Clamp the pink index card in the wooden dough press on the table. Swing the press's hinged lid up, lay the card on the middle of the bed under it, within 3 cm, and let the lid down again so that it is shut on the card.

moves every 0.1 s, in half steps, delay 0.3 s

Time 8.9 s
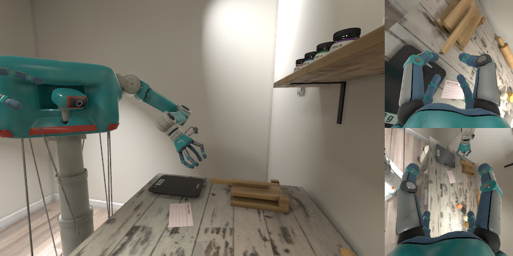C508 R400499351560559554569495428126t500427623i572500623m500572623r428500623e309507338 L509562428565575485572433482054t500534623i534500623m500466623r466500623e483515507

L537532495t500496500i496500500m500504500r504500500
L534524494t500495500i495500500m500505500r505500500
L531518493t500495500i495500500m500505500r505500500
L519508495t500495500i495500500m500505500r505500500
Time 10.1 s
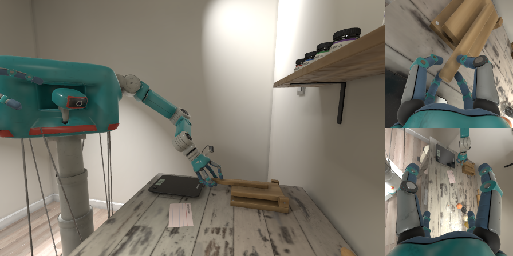C508 R400499351560559554569495428126t500427623i572500623m500572623r428500623e309507338 L525579426565574485572433483038t500529623i523500623m500477623r477500623e482518503

L502484499i494500500m500506500r504500500
L504474500i498500499m500502499r502500499
L506458500499500503500t500496499i493500496m500508496r508500496
L515434499t500491498i487500493m500514493r514500493
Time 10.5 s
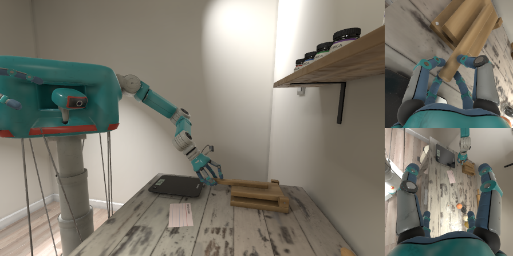C508 R400499351560559554569495428126t500427623i572500623m500572623r428500623e309507338 L525578426565575485573433483034t500529623i517500624m500482624r482500624e483518503

L525412497501500504500t500489496i483500491m500517491r518500490e522458502
L536402493501500504500
L546404491501500504500r518500491
L556408490501500504500t500498499m500512493
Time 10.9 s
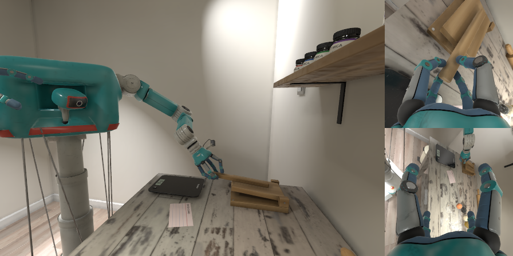C508 R400499351560559554569495428126t500427623i572500623m500572623r428500623e309507338 L527569426564575485574434483026t500525622i516500623m500486623r483500623e485513504

L563416487502500506500t500499500
L572422486m500510494
L579430483m500509496
L585438483500500494500m500507496
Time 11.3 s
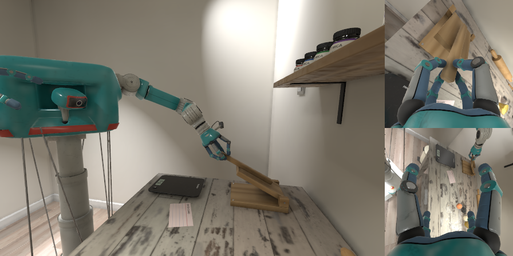C508 R400499351561559554569495428126t500427623i572500623m500572623r428500623e308507338 L535549424561578485576437483016t500519620i515500622m500489621r483500623e491502502

L591448481497500486500m500506497
L595458479497500480500i484500491m500505498
L597470479496500478500m500503499
L600480477495500476500t500496498m500501500
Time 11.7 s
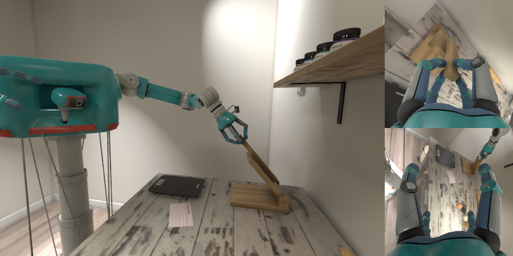C508 R400499352561559554569495428126t500427623i572500623m500572623r428500623e308507338 L551532420561578486576437483015t500520620i515500623m500492619r483500623e495494496

L600490477495500476500
L602500477495500476500t500492497i484501492m500502500r518501491
L598508476495500476500t500489496i485501492m500502501r517501492
L580516481497500480500t500485494i486502493m500501502r516502492
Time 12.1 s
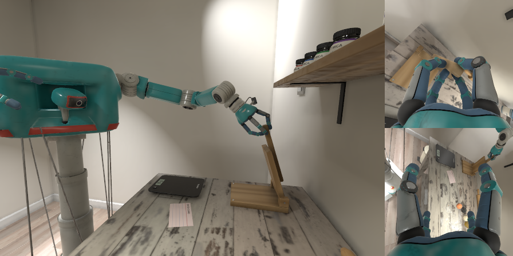C508 R400499352561559554569495428126t500427623i572500623m500572623r428500623e308507338 L571523416572567483565426485019t500524622i515500622m500492619r483500623e496493486

L556518485496500484500t500488496i491501496m500501502r510501496
L531514493498500488500t500495499i498500499m500500501r502500499
L511514496t500498500i501500500m500499500r499500500
L502510499t500500499i502500500m500497500r498500500
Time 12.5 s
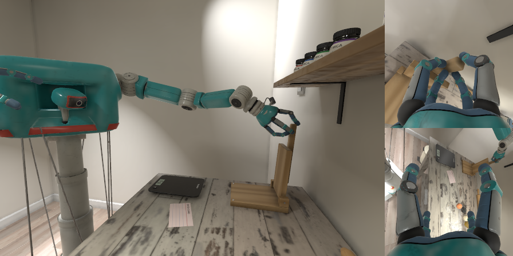C508 R400499351561559554569495428126t500427623i572500623m500572623r428500623e308507338 L591523411581556481555417488032t500536625i515500622m500490618r483500623e496493471

L500508500t500501499i503500499m500495500r497500499
Lt500503499i509500499m500489501r491500499
Lt500509499i519500500m500474504r481500500
Lt500508499m500476504
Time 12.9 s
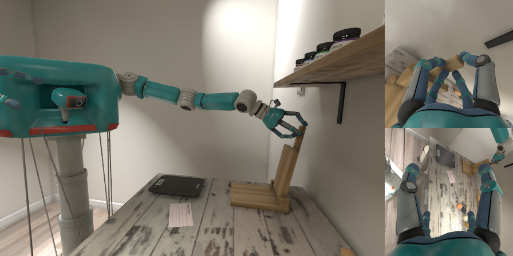C508 R400499351560559554569495428126t500427623i572500623m500572623r428500623e308507338 L596523410583552480550414489034t500537625i517500623m500490618r481500624e495493466

Lt500505499i512500501m500484503r489500500
Lt500498499
L489480504t500494500
L475462507t500498500i497500500m500502501r503500500
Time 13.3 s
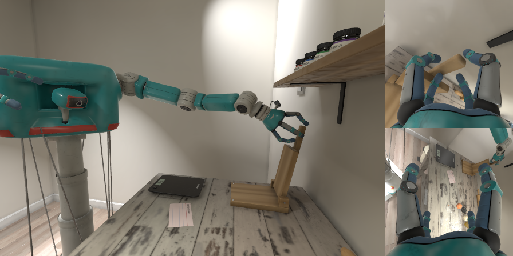C508 R400499351560559554569495428126t500427623i572500623m500572623r428500623e309507338 L596525410583552480550414489061t500545624i532500623m500470622r467500624e495494466

L449466517t500492500i495500500m500504500r505500500
L420484526t500488500i495500500m500505500r505500500e502520587
L402504524502502499500t500488500i495500500m500505500r505500500e496520587
L397516517504506500500t500495500i496500500m500505500r505500500
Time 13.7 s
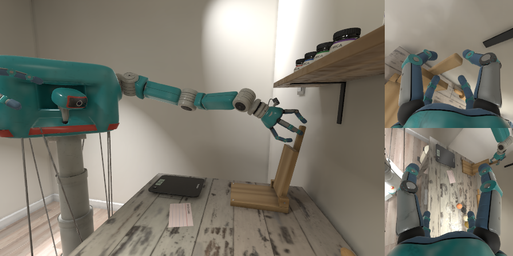C508 R400499351560559554569496428126t500427623i572500623m500572623r428500623e309507338 L593521410583552481550414488065t500542623i536500623m500464623r463500623e496493470

L399528504509514501500m500502500r503500500
L402540494514520503500t500495499i492500498m500508498r508500498
L406548484518526504500t500498499i497500499m500502499r502500499
L411552478520528503500t500494499i492500498m500508498r508500498
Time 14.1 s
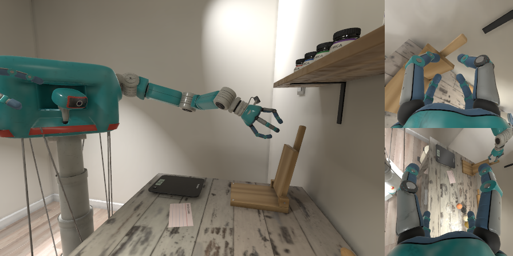C508 R400499351560559554569496428126t500427623i572500623m500572623r428500623e309507338 L574521414583552480550414485047t500530623i530500623m500469623r469500623e496496488

L416554476520530503500t500501501i503500501m500498501r497500501
L418554475520530503500
L419554473520530503500
L419554471520530503500t500501500
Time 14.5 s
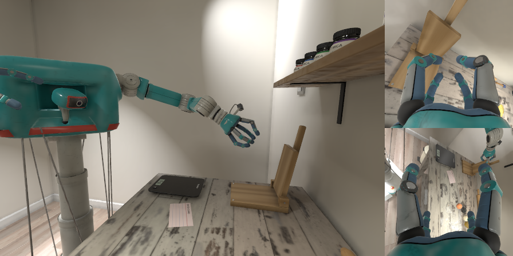C508 R400499351560559554569495428126t500427623i572500623m500572623r428500623e309507338 L553532410578557472547419466039t500527622i525500622m500474622r475500622e494498495

L419552473520530503500e493526486
L419552473522530502500e491528482
L419554473522532502500
L419554473520532503500
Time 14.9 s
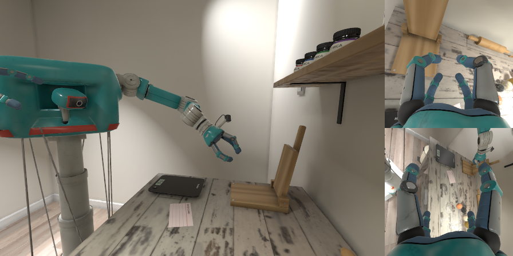C508 R400499351560559554569495428126t500427623i572500623m500572623r428500623e309507338 L536545404569564465538427443043t500528623i528500623m500472623r472500623e493502493

L419554473520530503500
L419552473520530503500
L419554473520530503500
L421554472520530503500
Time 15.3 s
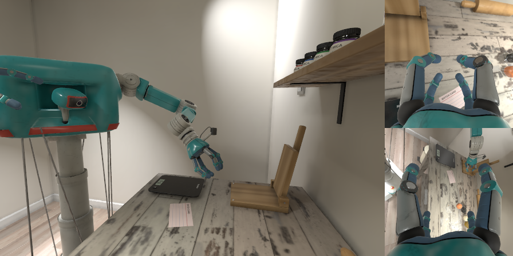C508 R400499351560559554569495428126t500427623i572500623m500572623r428500623e308507338 L518558398559571462524439424043t500529623i528500623m500472623r471500623e491507489

L431544477518526502500e483528461
L445534480515520501500
L469520490509512501500
L489504498
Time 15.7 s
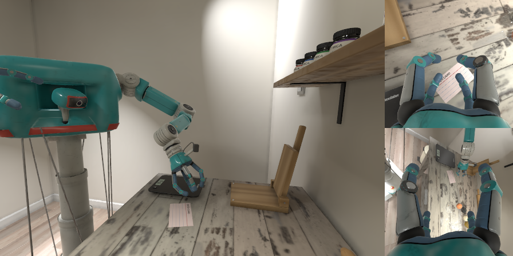C508 R400499351560559554569495428126t500427623i572500623m500572623r428500623e308507338 L501571391548579462507453412043t500529623i528500623m500472623r471500623e489513480

hold
hold
hold
hold
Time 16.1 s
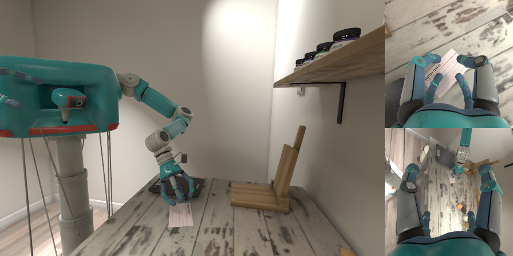C508 R400499351560559554569495428126t500427623i572500623m500572623r428500623e309507338 L493576388544582463498460409043t500529623i528500623m500472623r471500623e487516475

L502516506
L505536509
L505542509
L505538507
L501530504
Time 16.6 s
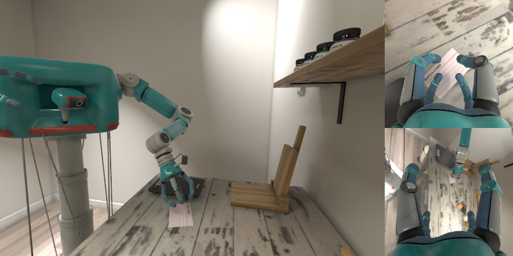C508 R400499351560559554569495428126t500427623i572500623m500572623r428500623e309507338 L494579389544582463499460409043t500529623i528500623m500472623r471500623e487516476

L496522501
L475510496
L450504491m500498501
L430504485m500497501
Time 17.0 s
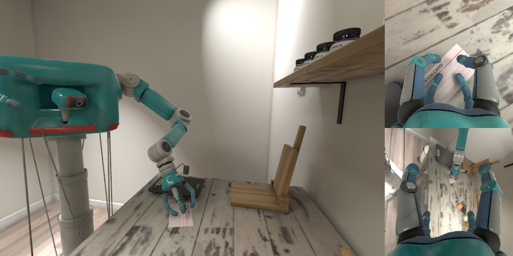C508 R400499351560559554569495428126t500427623i572500623m500572623r428500623e309507338 L495587390544582463499460409043t500529623i528500623m500472623r471500623e485519476

L419504483
L415502485m500496502e467536474
L413502485
L413502484
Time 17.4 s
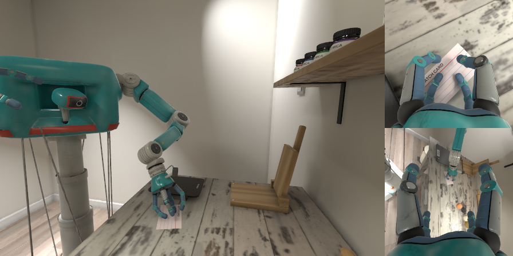C508 R400499351560559554569495428126t500427623i572500623m500572623r428500623e309507338 L484587387544582463498459409042t500529623i528500623m500473622r472500623e482523473

L415502483m500495502
L415500483m500494502r498500501
L415500483
L415500485501498502500m500494502
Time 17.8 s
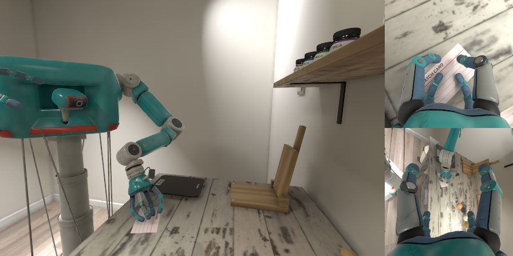C508 R400499352560559554569495428126t500427623i572500623m500572623r428500623e309507338 L466588383544582463498460409041t500529623i528500623m500474623r472500623e475529466

L417500484m500493502
L427500487e451520471
L441500490m500493501
L466502496r499500500
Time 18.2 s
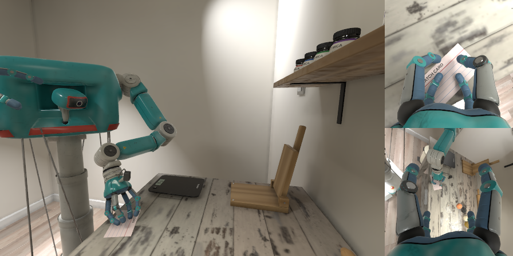C508 R400499351560559554569495428126t500427623i572500623m500572623r428500623e309507338 L448588379544582463499460408042t500529623i528500623m500473623r471500623e466534458

L487502499m500493501r499500500
Lr499500500
Lr499500500
L499498503498500501500t500497500i497500500m500499501r503500500
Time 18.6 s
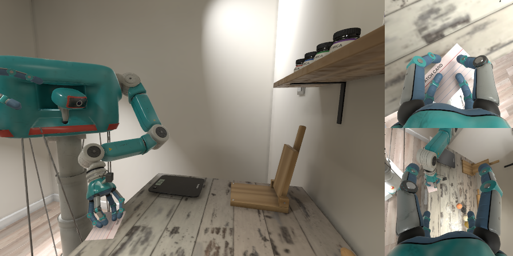C508 R400499351560559554569495428126t500427623i572500623m500572623r428500623e309507338 L439588377544582463498460408043t500529623i528500623m500472623r471500623e458537453

L498482505495500498500t500496499i495500499m500503500r506500499
L495468508490500491500t500493498i490500497m500510498r511500497
L484474521486498484500t500491497i486500495m500515495r514500495
L473488536483498478500t500501501i502500501m500500501r498500501
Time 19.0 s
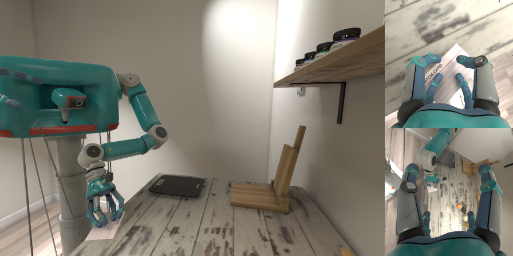C508 R400499351560559554569495428126t500427623i572500623m500572623r428500623e309507338 L438587377544582463498459409042t500527623i527500623m500471623r472500623e458537453

L466496545480498475500m500495502
L464500547479498474500
L464502547480498475500
L466504545478496476500t500501500
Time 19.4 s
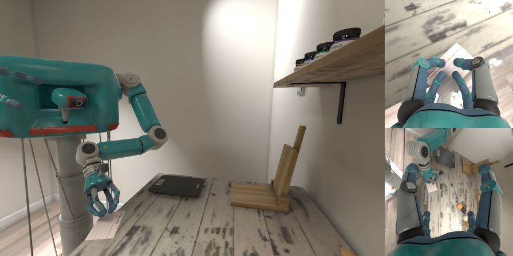C508 R400499351560559554569495428126t500427623i572500623m500572623r428500623e309507338 L434583382555570454492450414029t500522622i520500621m500480622r480500621e457538455

L472516534482498479500
L482528522488500485500
L493538509492498490500
L500540500495498493500
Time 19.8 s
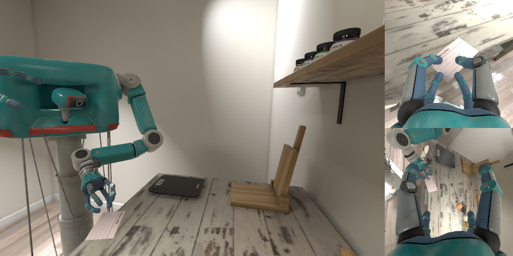C508 R400499351560559554569495428126t500427623i572500623m500572623r428500623e309507338 L427584391566551445483439423037t500525623i525500623m500475623r475500623e451543458

L509528490497500497500
L516512486
L514502491
hold
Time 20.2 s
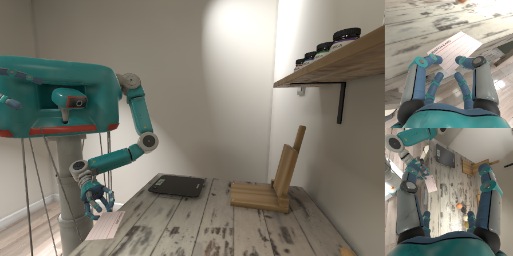C508 R400499351560559554569495428126t500427623i572500623m500572623r428500623e309507338 L426592392570543443478436426037t500526623i525500623m500475623r475500623e445546460

hold
Lt500496500i496500500m500504500r504500500
Lt500489500i489500500m500510500r511500500
Lt500497499i495500498m500505498r506500498
Lt500498500i498500500m500502500r503500500
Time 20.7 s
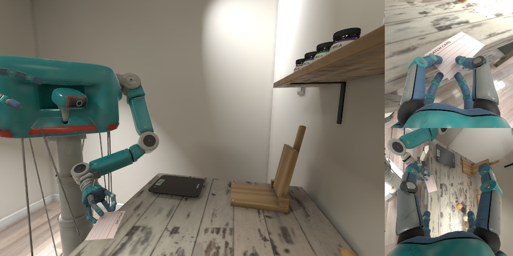C508 R400499351560559554569495428126t500427623i572500623m500572623r428500623e309507338 L428593391570542443479436426037t500526623i525500623m500475623r475500623e446545459

Lt500499500i499500500m500501500r501500500
Lt500494498i494500498m500506498r506500498
Lt500498500i498500500m500502500r503500500
Lt500499500i499500500m500502500r502500500
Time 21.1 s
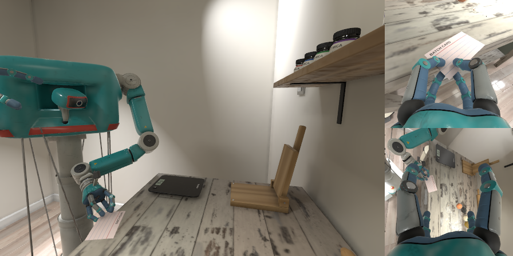C508 R400499351560559554569495428126t500427623i572500623m500572623r428500623e309507338 L428593391570542443479436426026t500520623i519500622m500481623r482500623e446545459

Lt500497499i495500498m500505498r505500498
Lt500501500i501500500m500499500r500500501
Lt500498499i496500498m500504498r504500498
Lt500500502i501500502m500499502r498500502
Lt500499500i500500501m500501500r501500499
Lt500496498i495500498m500505498r506500497
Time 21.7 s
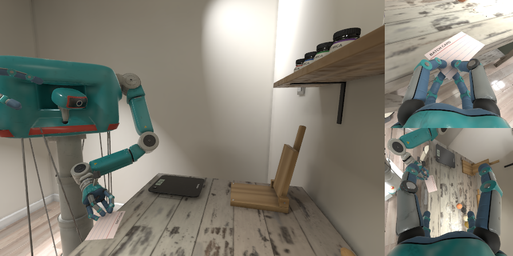C508 R400499351560559554569495428126t500427623i572500623m500572623r428500623e309507338 L428593391570542443479436426017t500516622i515500621m500485621r487500622e446545459

Lt500496500i497500501m500503501r503500501
L502488499t500498501r501500502
L504476499t500499502i499500502m500501502r501500502
L504472499t500497501i496500501m500504501r504500501
L504472499t500496500i495500500m500505500r505500500
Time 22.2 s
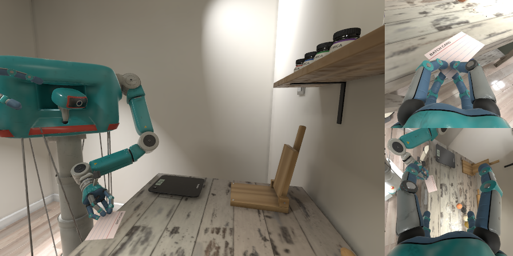C508 R400499351560559554569495428126t500427623i572500623m500572623r428500623e309507338 L428593391570543443479436426010t500512622i512500622m500488622r490500622e446545459

L506472498t500495500i494500500m500505500r505500500
L506474498t500494499i493500499m500506499r507500500
L502484499t500493499i491500500m500508500r509500501
L502490499t500492498i490500500m500509500r510500499
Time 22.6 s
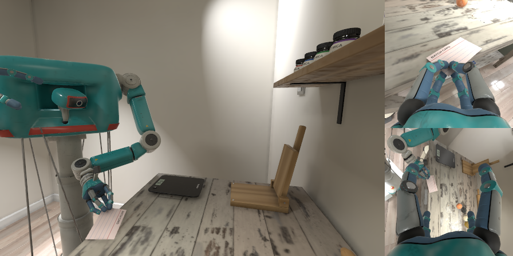C508 R400499351560559554569495428126t500427623i572500623m500572623r428500623e309507338 L429587390570543443479436426006t500510624i510500624m500491624r491500624e448544459

L516478498503496503500t500492499i495500497m500511499
L537460495507492508500t500495497i489500496m500511496r511500496
L557444494509488514500t500491495i483500493m500517493r517500493
L566434493510486515500t500487492i477500490m500523489r523500488
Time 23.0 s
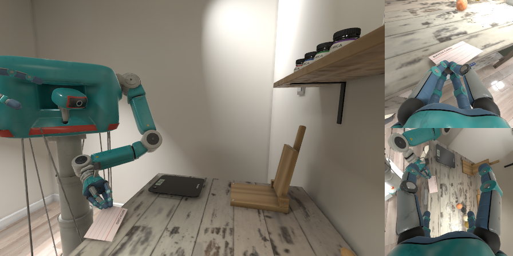C508 R400499351560559554569495428126t500427623i572500623m500572623r428500623e309507338 L431584389570543443479436426002t500507625i509500628m500491628r492500628e450543458

L557438494509486514500t500486492i476500488m500524488r525500487
L545452494507490508500
L525474497504494505500
hold
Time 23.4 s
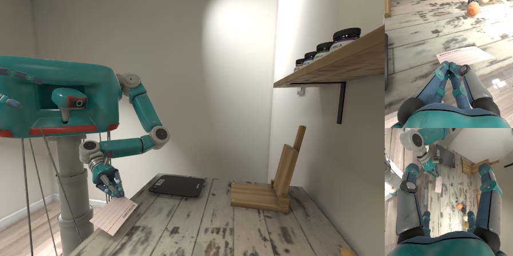C508 R400499351560559554569495428126t500427623i572500623m500572623r428500623e309507338 L443572388570554453493440420000t500506625i507500628m500493628r493500628e459539458

hold
hold
L498498501
hold
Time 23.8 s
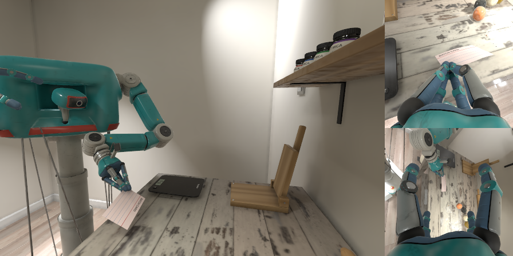C508 R400499351560559554569495428126t500427623i572500623m500572623r428500623e309507338 L447568387570558458498442418000t500506625i506500628m500494628r493500628e463536458

hold
hold
hold
hold
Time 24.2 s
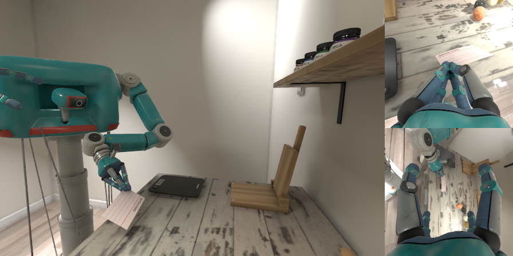C508 R400499351560559554569495428126t500427623i572500623m500572623r428500623e309507338 L447568387570558458498442418000t500506625i506500628m500494628r493500628e462536458

hold
hold
hold
hold
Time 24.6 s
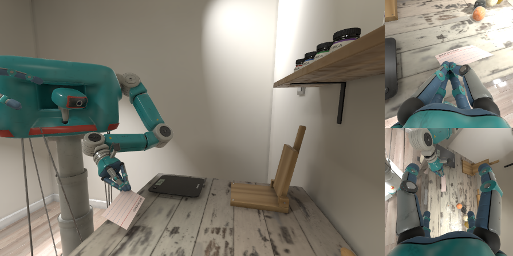C508 R400499351560559554569495428126t500427623i572500623m500572623r428500623e309507338 L447568387570557458498442418000t500506625i506500628m500494628r493500628e462536458

hold
hold
hold
hold
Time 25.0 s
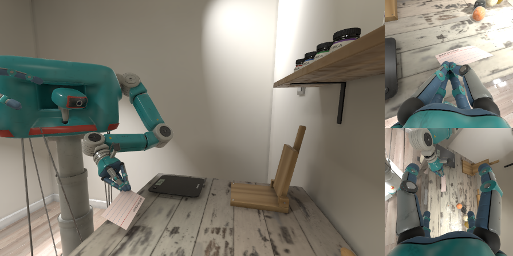C508 R400499351560559554569495428126t500427623i572500623m500572623r428500623e309507338 L447568387570558458498442418000t500506625i506500628m500494628r493500628e462536458

hold
hold
hold
hold
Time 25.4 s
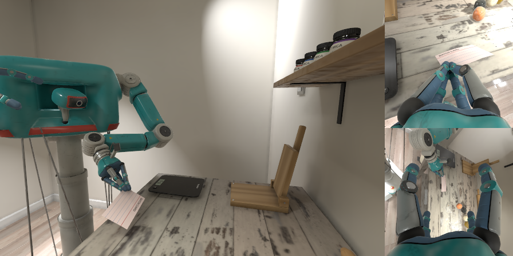C508 R400499351560559554569495428126t500427623i572500623m500572623r428500623e309507338 L447568387570557458498442418000t500506625i506500628m500494628r493500628e462536458

L522492509501492502500
L551486515501482504500
L575480523503474507500
L588476529503470507500
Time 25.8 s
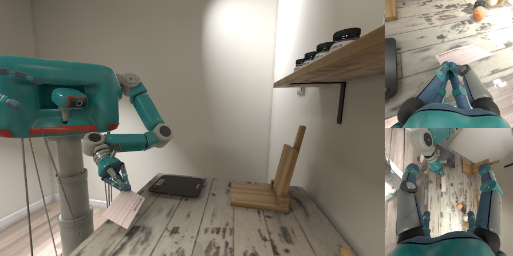C508 R400499351560559554569495428126t500427623i572500623m500572623r428500623e309507338 L447568388570558458499442418000t500506625i506500628m500494628r493500628e462536458

L594476529501466508500
L594476529501466508500e525488527
L595480531503466507500e522488524
L597482530505466507500
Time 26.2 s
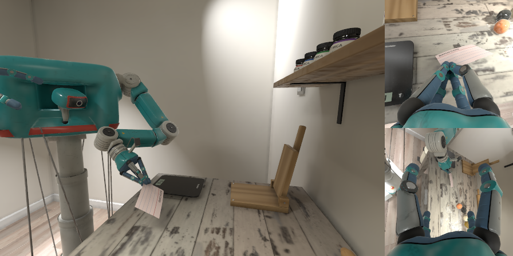C508 R400499351560559554569495428126t500427623i572500623m500572623r428500623e309507338 L465564393574562474518444419000t500506625i506500628m500494628r493500628e468534462

L596486528503464503500
L595490526503464501500
L593494525503466501500
L593498525502466499500
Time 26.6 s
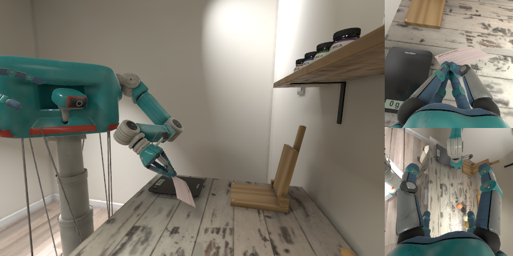C508 R400499351560559554569495428126t500427623i572500623m500572623r428500623e309507338 L486560400575566495542447426000t500506625i506500628m500494628r493500628e474530468

L591504526502466495500
L590506524502466493500
L589512520502466493500
L589516520504466492500
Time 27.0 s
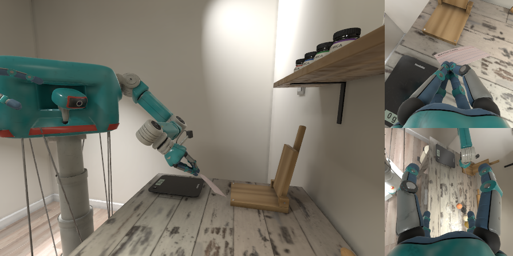C508 R400499351560559554569495428126t500427623i572500623m500572623r428500623e309507338 L506559406573566516560448440000t500506625i506500628m500494628r493500628e478527469

L585518522505468492500
L582518520505470490500
L566524518505476490500
L549534516505484490500
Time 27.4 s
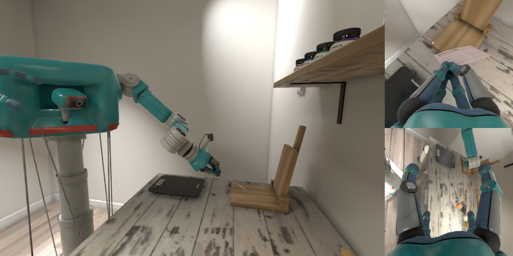C508 R400499351560559554569495428126t500427623i572500623m500572623r428500623e309507338 L526562412570561537571445456000t500507625i506500628m500494628r493500628e479523464

L533542515507490489500
L522546513508496488500
L513548512508500488500
L511544511505500492500r524500488
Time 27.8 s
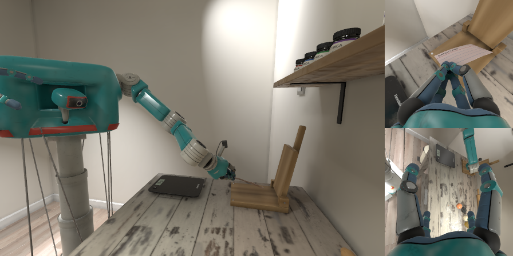C508 R400499351560559554569495428126t500427623i572500623m500572623r428500623e309507338 L540568416568554550573441466000t500507625i506500628m500494628r493500628e478521455

L510528509498500501500t500495496i487500494m500512494r514500493
L510512509490500512500t500510498i507500497m500492497r494500497
L511506511483500523500t500518499i521500496m500479496r480500496
L511504511478500527500t500520499i524500495m500476496r477500495
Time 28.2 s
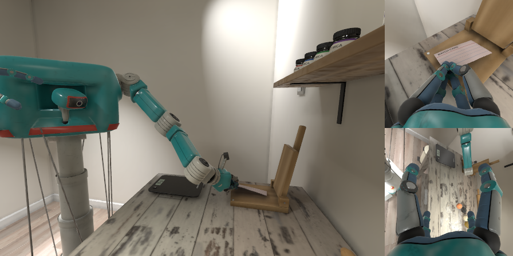C508 R400499351560559554569495428126t500427623i572500623m500572623r428500623e309507338 L543578418570547553569438464000t500507625i506500628m500494628r493500628e472522446

L508500510478500527500t500516499i521500495m500478496r479500496
L507496506479500529500t500507499i510500498m500490498r489500498
L504500505479500529500t500502500i503500500m500493500r494500500
L501500504479500529500m500495501r495500501
